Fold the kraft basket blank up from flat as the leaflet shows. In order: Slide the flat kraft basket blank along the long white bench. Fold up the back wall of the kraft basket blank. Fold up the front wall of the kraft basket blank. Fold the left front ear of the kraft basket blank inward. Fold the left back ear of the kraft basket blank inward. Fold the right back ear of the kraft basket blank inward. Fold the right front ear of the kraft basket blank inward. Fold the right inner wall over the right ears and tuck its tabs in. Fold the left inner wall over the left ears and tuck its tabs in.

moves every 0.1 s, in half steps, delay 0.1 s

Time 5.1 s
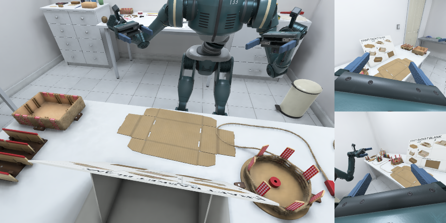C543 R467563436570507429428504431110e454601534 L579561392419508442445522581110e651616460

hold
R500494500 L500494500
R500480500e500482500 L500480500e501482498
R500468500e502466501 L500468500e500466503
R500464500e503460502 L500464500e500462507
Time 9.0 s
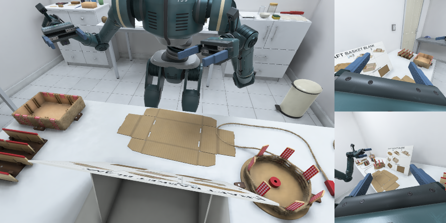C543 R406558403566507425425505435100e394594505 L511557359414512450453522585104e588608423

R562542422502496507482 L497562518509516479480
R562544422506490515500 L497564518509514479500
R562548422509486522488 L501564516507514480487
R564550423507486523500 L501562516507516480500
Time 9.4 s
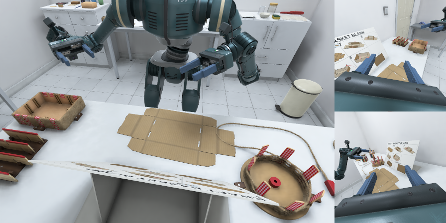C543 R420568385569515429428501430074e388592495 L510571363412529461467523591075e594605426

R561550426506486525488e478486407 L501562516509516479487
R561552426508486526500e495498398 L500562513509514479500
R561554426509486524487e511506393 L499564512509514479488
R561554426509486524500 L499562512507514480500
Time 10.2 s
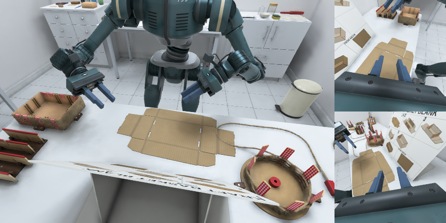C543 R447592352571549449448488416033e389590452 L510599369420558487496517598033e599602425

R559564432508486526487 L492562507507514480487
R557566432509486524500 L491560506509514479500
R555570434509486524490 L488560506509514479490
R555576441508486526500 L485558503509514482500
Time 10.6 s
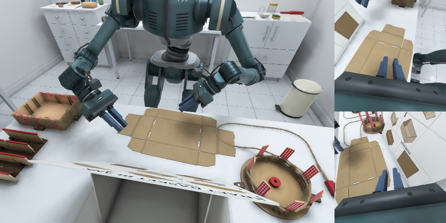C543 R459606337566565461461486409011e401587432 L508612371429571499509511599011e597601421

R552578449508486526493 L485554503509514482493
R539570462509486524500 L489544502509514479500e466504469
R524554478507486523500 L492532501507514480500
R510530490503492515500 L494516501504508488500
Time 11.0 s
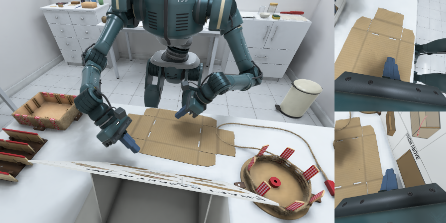C543 R469621327556578473474486405000e418582416 L505624371441580512521501598000e591602414

hold
hold
hold
L500530503500502500500
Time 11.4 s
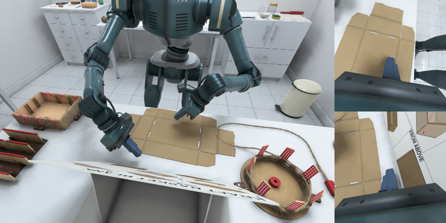C543 R469624327553581475476486404000e422580413 L504625372444582514523500597000e589602412

L498554506
L498552506
L499532502
L489516502
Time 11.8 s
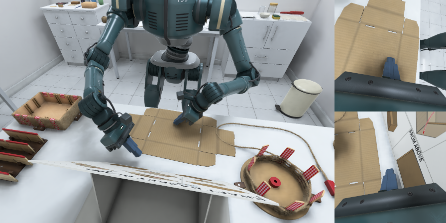C543 R469624327553581475476486404000e422580413 L504634373444582514525500597000e589603414

L473510502
L442510506
L417510510
L403512512e423520486
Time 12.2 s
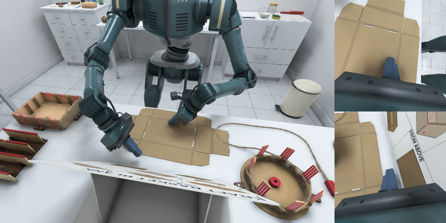C543 R469624327553581475476486404000e422580413 L496634373444582514524500597000e585604413

L405512513
L422512511
L441512508
L468512506
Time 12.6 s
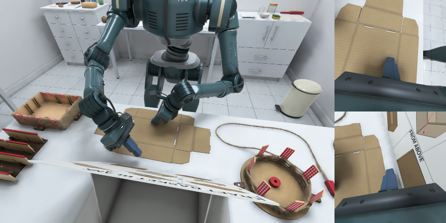C543 R469623327553581475476486404000e422580413 L478634375444582514525500597000e570607409

hold
hold
hold
R494530501 L495514504
R492556501 L496516502
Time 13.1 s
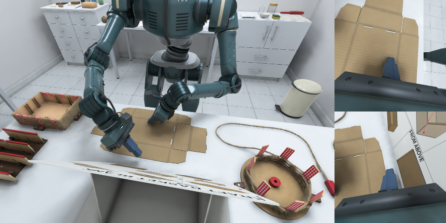C543 R469623327553581475476486404000e422580413 L476634375444582514525500597000e567607408

R493554502 L498516503
R499536504500498500500
R502520514
R505510524
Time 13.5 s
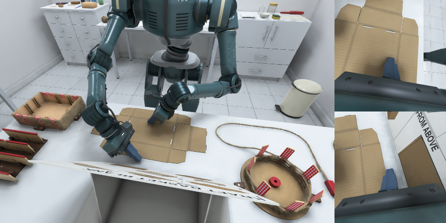C543 R468633327553581475477486404000e423582414 L476634375444582514525501597000e567607408

R505502524
R507490518
R505478514e495504504
R506474515506498499500e494502505
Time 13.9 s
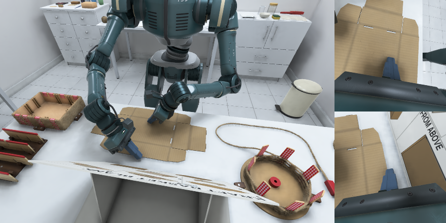C543 R468632330553581474477484404000e420584417 L476634376444582514525500597000e567607409

R507472518508498499500
R506470522510498497500
R508470526512498497500
R510472533512498497500
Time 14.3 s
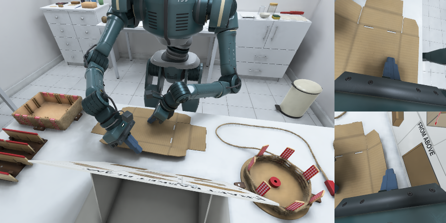C543 R469625332553581476477487404000e418584417 L476634376444581515525500597000e567607409

R511476538512498497500
R513484545514498495500
R514492551
R514500554
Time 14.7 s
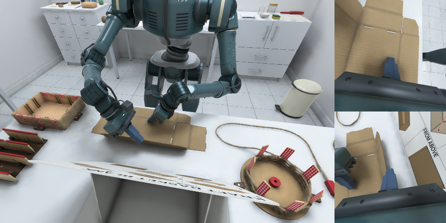C543 R470619339555582482476494403000e414583419 L476634376444582515525500597000e567607409

R513508553
R512514547
R511522541503500500500
R510524536
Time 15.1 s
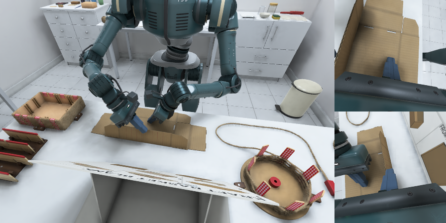C543 R473619349555582483477495403000e409587425 L476634376444582515525500597000e567607409

R508522526
R505516516503500500500
R501498508505500506500
R496480505509498514500 L500514497
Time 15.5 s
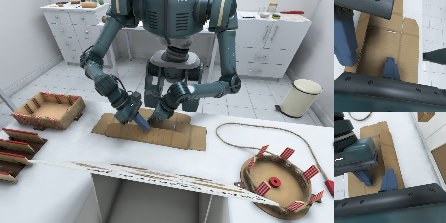C543 R474623355555582483476496403000e408590429 L476634376444582515525500597000e567607409

R486468505511498516500 L500502497
R475474503509500517500 L499490504500498500500
R465514506508500519500 L498484539502498507500
R464552508505500516500 L499486580504498511500e524524551
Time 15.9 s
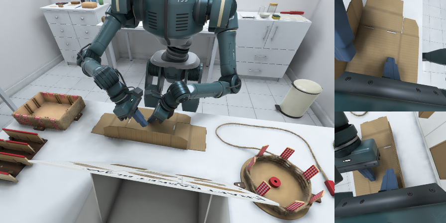C543 R471618356545589489477499403000e407585424 L475633376444582514525500597000e567607409

R472570507503500515500 L499492597506496512500e527528566
R485564503503500512500 L498494594506496515500e529524567
R496550502502500507500 L497502576506498515500
R500534500500500503500 L498508552507498513500
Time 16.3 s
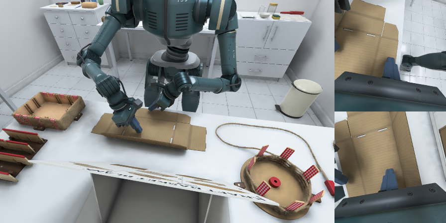C543 R465631357535594492477500403000e407586425 L475631395436575516522498598000e573612421

R500518500 L498506526504498508500
hold
R500516500
hold
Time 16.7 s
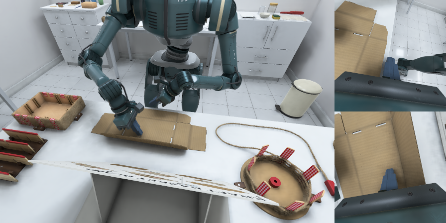C543 R465633357534594492477500403000e408587425 L475632402431571517521497598000e576614428

hold
hold
L500502497
hold
L500502497
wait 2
L496514495
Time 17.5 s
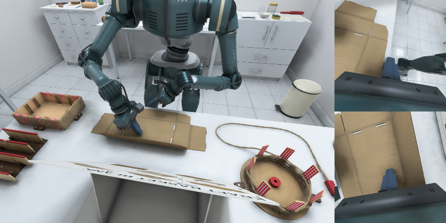C543 R465633357534594492477500403000e408587425 L475632402431571517521497598000e576614428

L494526491
L493520482
L492510474
L493502472
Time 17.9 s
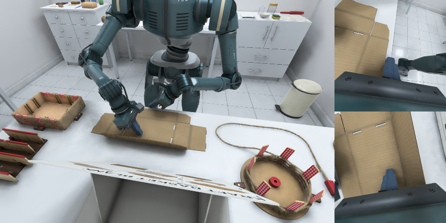C543 R465633357533594492477500403000e408587425 L474634401431570518522496598000e575614427

L496492479
L496480482
L495470484
L495466481
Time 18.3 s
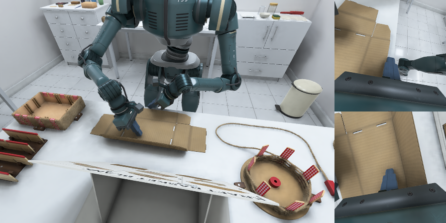C543 R465633356533594491477499403000e408587425 L474632398432571518522496598000e574613424

L494464478
L493464472
L494466465e481494478
L492472458
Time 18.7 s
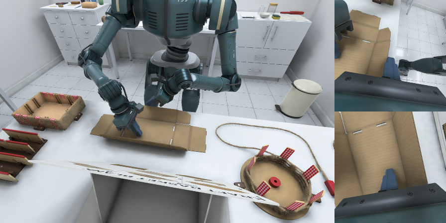C543 R465633356533594491477499403000e408587425 L473624395432571518522496598000e572612420

L491480453
L489490449
L488498446497498500500
L488508446492498501500
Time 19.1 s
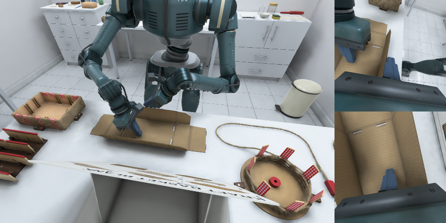C543 R465633356533594491477499403000e408587425 L471620385431571518522496598000e568610414

L490514450486498502500
L493520457485498503500
L494524465486498502500
L497524475489500502500
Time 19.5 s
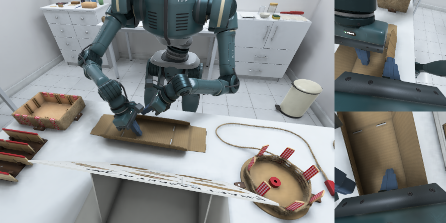C543 R465633356533594491477499403000e408587425 L469622376430570511521506598000e566608410

L498516489
L505494519500498497500
L513476553505498494500e508508516
L526480575513500493500e518512526
